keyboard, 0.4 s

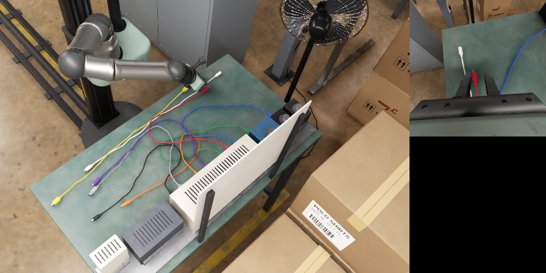R 99 1348 1057, 55 74 37, 57 -1 -82, 27. Camera 2336, 6 86 51, 100 -7 0

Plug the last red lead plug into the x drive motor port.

> a1 f21 w8 q6
